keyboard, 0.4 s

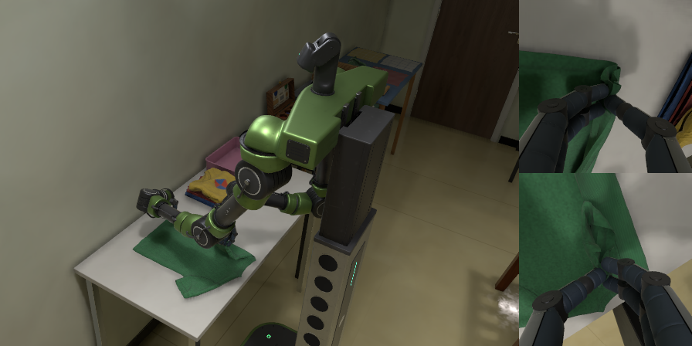R -33 1238 1374, 11 98 17, 81 -19 55, 0, tips 0 -8 145, 12 4 147, -12 3 147. L -265 1281 1572, 21 91 36, 34 -41 85, 0, tips 0 7 146, 12 -5 147, -12 -7 147. Base. Camera 1328, 4 55 83, 100 -8 0

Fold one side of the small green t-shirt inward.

R> a9 f34 s15 i2 l1 L> a4 f10 s5 i4 l2
